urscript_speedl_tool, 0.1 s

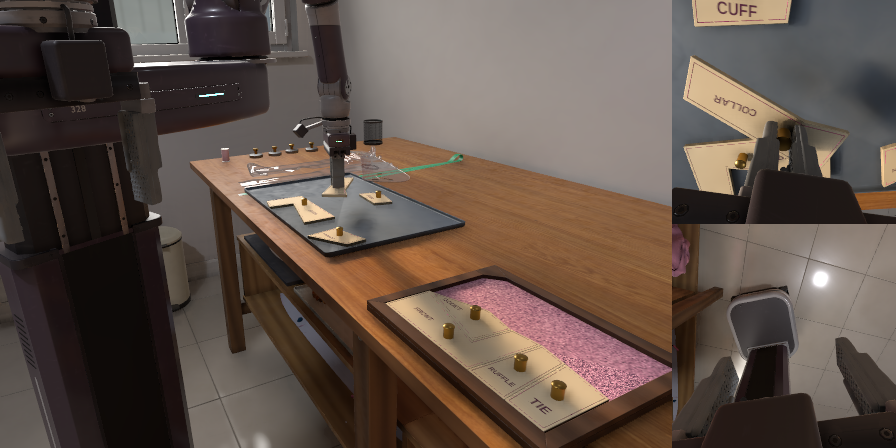R -194 104 348, 0 100 0, -62 0 -78, 94. L -5 302 1140, 0 100 1, 16 1 -99, 14. Base. Camera 380, -1 34 94, 100 3 0

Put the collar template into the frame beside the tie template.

speedl(in_tool([0.000, 0.000, 0.000, 0.00, 0.00, 0.00]), a=5) # right
rq_move(0) # right
speedl(in_tool([0.091, 0.222, 0.007, -0.02, 0.03, 0.92]), a=5) # left
rq_move(255) # left
set_base([0.000, 0.000, 0.00])
